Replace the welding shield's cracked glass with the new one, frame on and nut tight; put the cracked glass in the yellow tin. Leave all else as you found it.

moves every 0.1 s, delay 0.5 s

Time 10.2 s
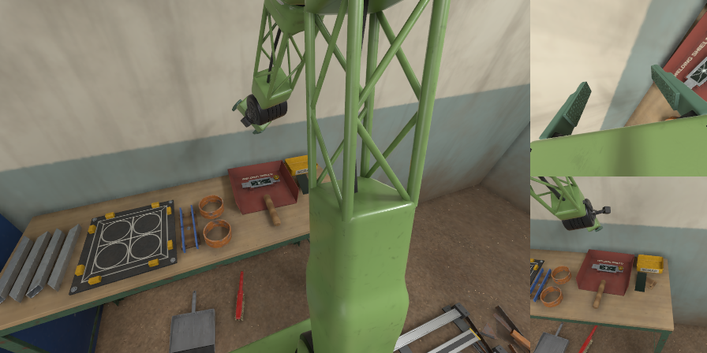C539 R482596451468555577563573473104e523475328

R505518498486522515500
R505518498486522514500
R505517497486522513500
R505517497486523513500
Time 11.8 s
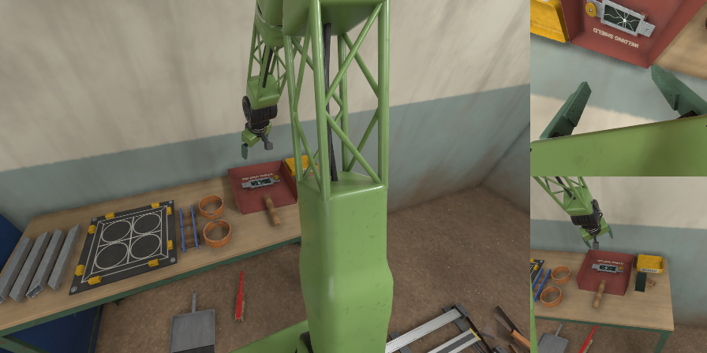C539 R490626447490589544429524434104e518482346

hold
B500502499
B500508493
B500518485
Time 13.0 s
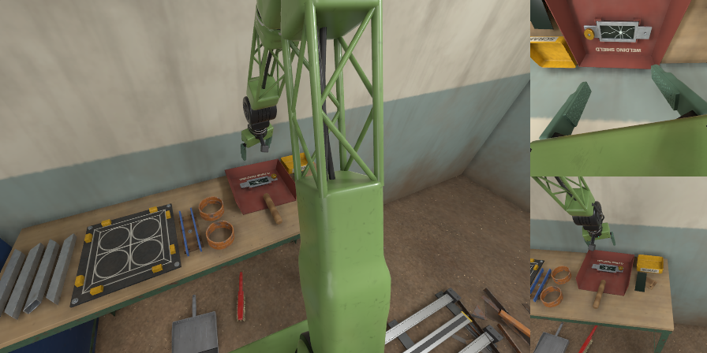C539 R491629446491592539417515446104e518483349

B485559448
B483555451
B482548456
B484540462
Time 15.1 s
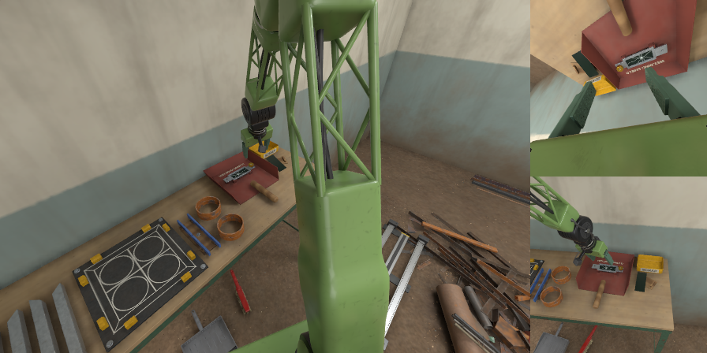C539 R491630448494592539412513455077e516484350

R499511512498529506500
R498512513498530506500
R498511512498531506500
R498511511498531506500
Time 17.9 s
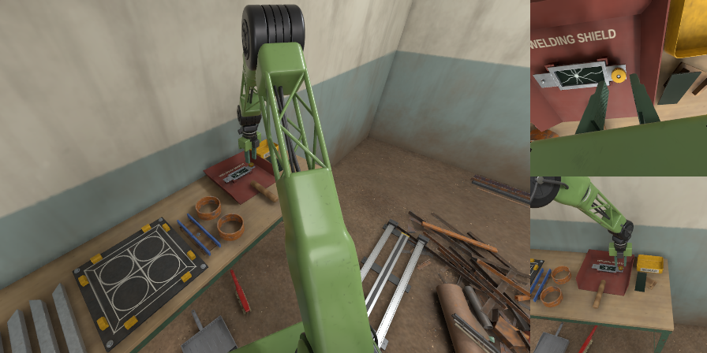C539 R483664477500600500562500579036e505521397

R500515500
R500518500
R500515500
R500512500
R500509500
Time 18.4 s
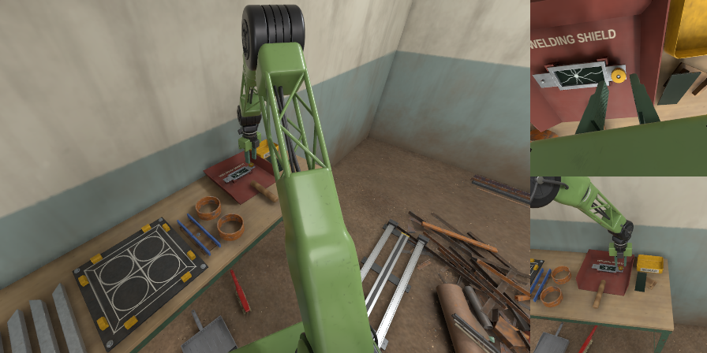C539 R483665477500600500561500579036e505521397

R500504500
hold
R500500500500500500480
hold
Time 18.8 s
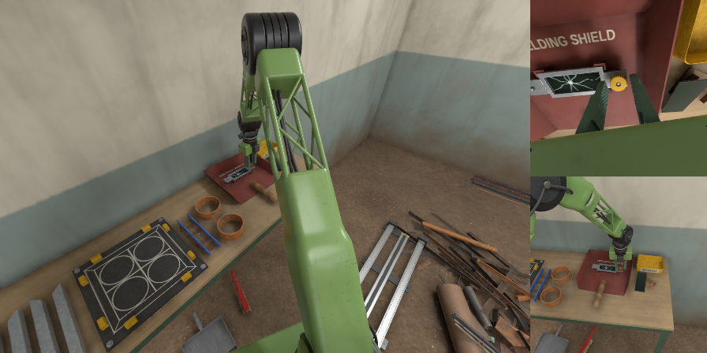C539 R483671478500600500561500579036e504524400

hold
hold
hold
hold
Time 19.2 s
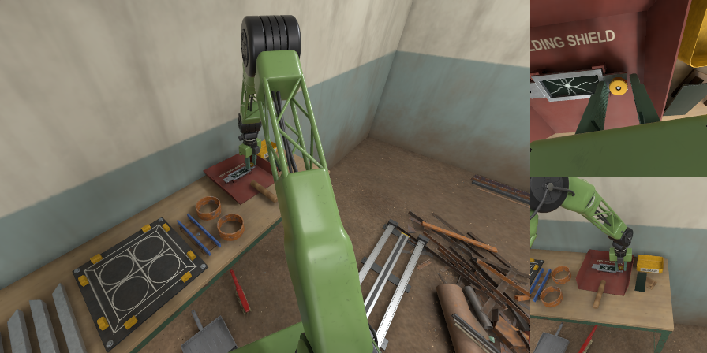C539 R483673478500600500561500579036e504525401

hold
hold
R500502500
R500503500500499500500
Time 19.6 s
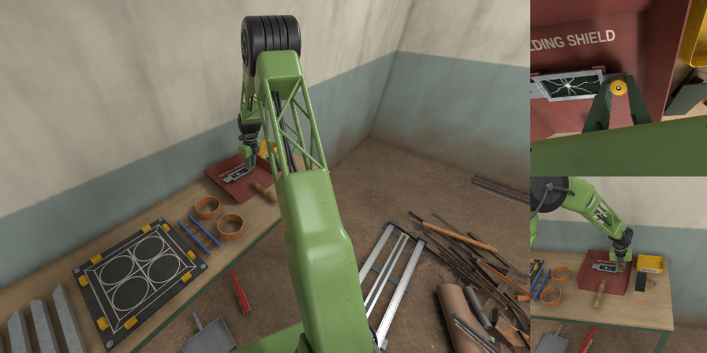C539 R483673478500600500561500579025e504525401

R500504500500492500500
R500504500500482500500
R500504500500471500500
R500504500500463500500
R500504500500468500500
R500504500500483500500
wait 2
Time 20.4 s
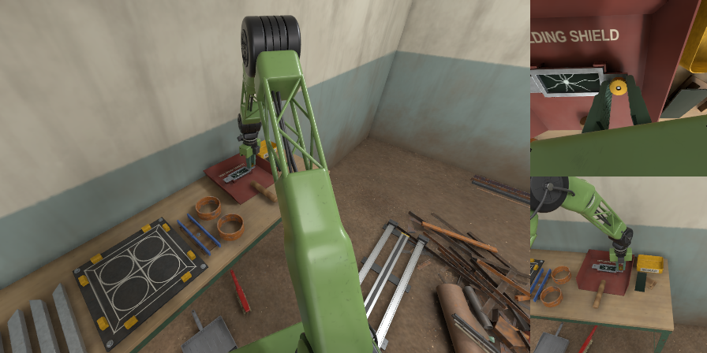C539 R483673478500600500551500586025e504526402

R500503500500483500500
R500503500500466500500
R500503500500460500500
R500502500500459500500
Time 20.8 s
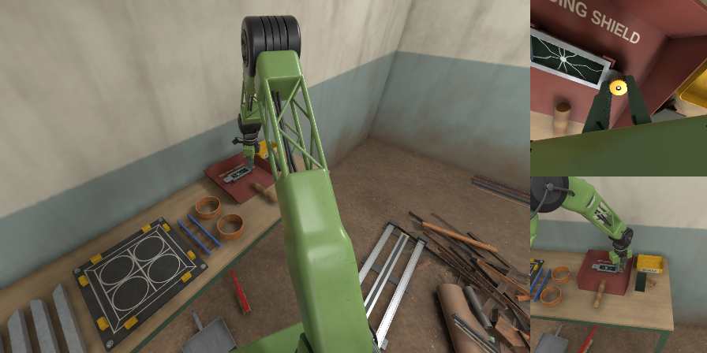C539 R483673478500600500512500599025e504526402

R500502500500459500500
R500501500500460500500
R500501500500460500500
R500500500500459500500
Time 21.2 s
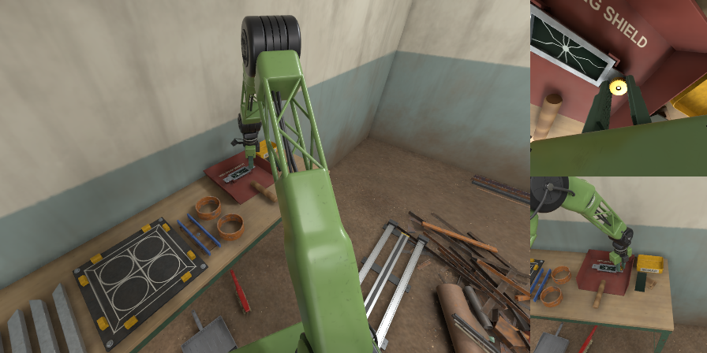C539 R483673478500600500487500599025e504526402

R500500500500459500500
R500500500500460500500
R500500500500460500500
R500500500500460500500
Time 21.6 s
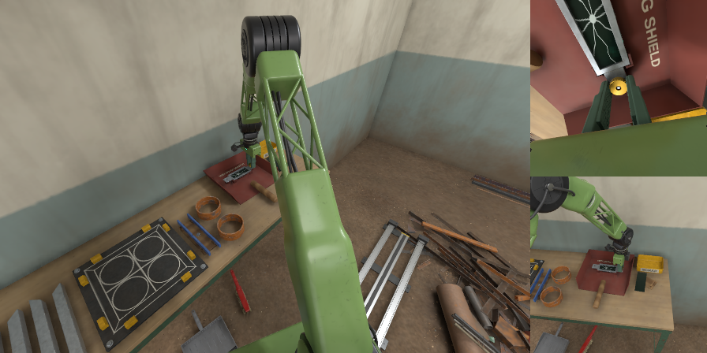C539 R483673478500600500433500574025e504526402

R500500500500460500500
R500500500500460500500
R500500500500460500500
R500500500500461500500
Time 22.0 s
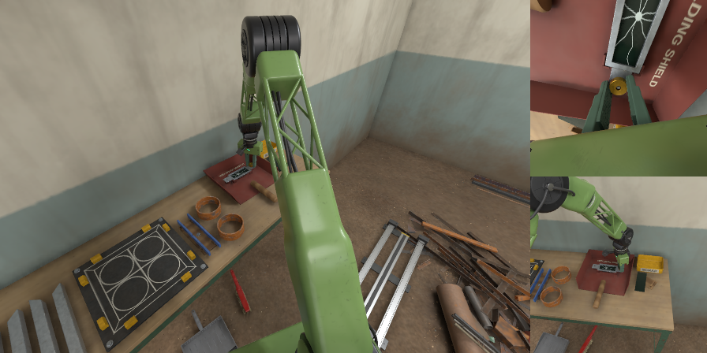C539 R483673478500600500402500522025e504526401

R500500500500461500500
R500500500500460500500
R500500500500460500500
R500500500500460500500
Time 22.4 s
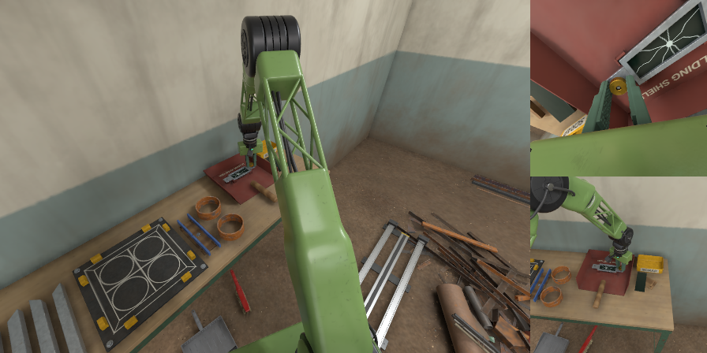C539 R483673478500600500407500462025e504526401

R500500500500460500500
R500500500500460500500
R500500500500460500500
R500500500500460500500
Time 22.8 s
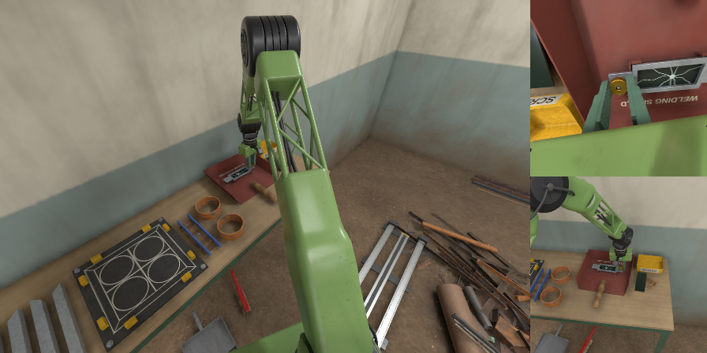C539 R483673478500600500445500417025e504526401

R500500500500460500500
R500500500500460500500
R500500500500460500500
R500500500500460500500
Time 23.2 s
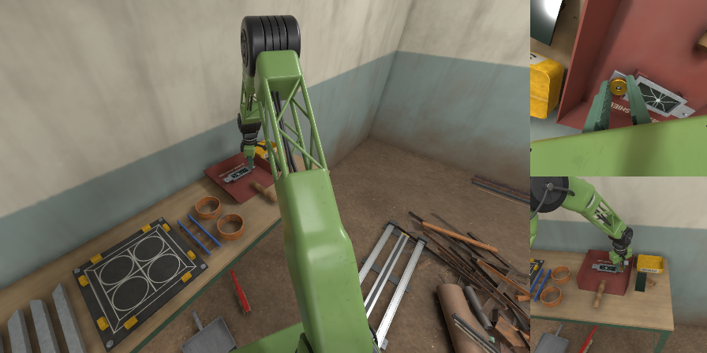C539 R483673478500600500502500400025e504526401

R500500500500460500500
R500500500500460500500
R500500500500460500500
R500500500500460500510
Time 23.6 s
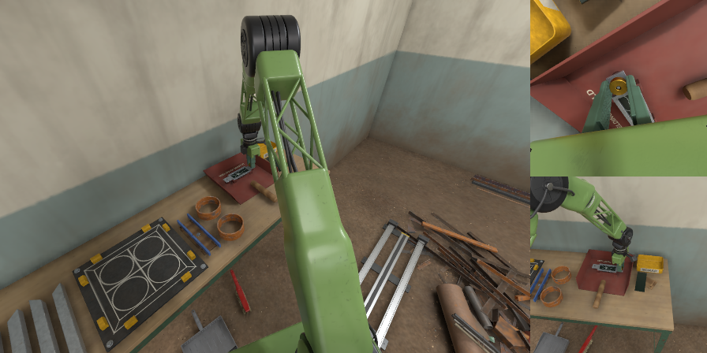C539 R483673478500600500559500419025e504525401

R500500500500471500508
R500500500500487500500
hold
hold
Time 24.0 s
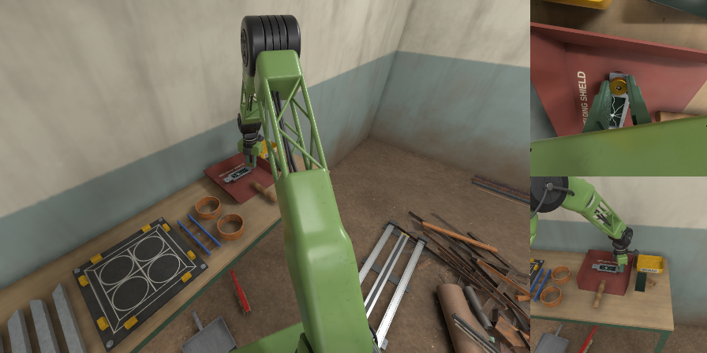C539 R483673478500600500592500460025e504525401

hold
R500500500500517500500
R500500500500534500500
R500500500500540500500
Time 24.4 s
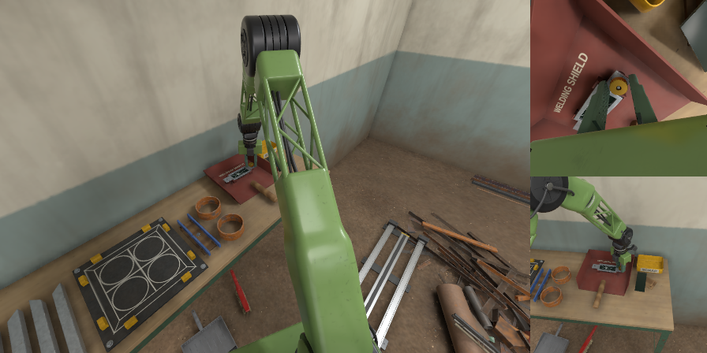C539 R483673477500600500600500508033e504525401

R500500500500540500500
R500500500500540500500
R500500500500540500500
R500500500500540500500
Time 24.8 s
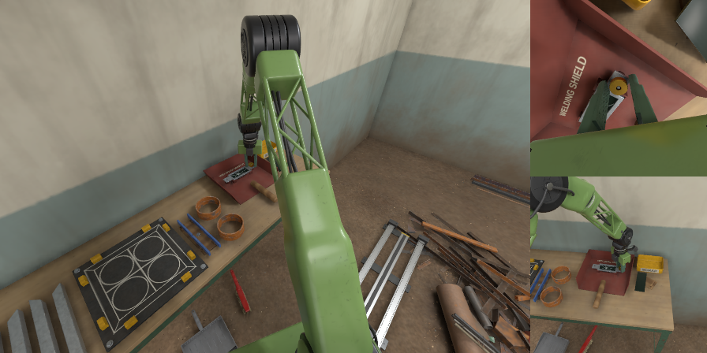C539 R483673477500600500600500491033e504525401

R500500500500540500500
R500500500500540500500
R500500500500540500500
R500500500500540500500
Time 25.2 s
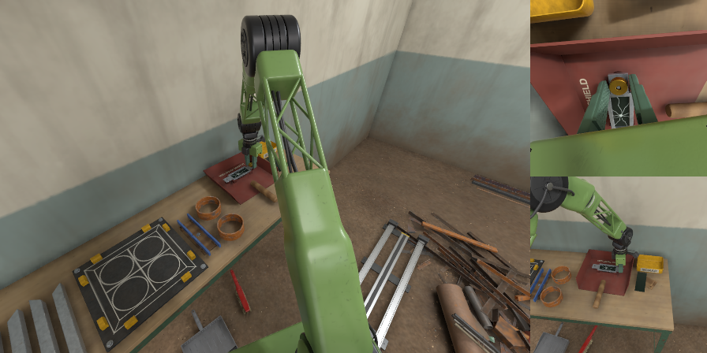C539 R483673478500600500577500436033e504525401

R500500500500540500500
R500500500500540500500
R500500500500540500500
R500500500500540500500
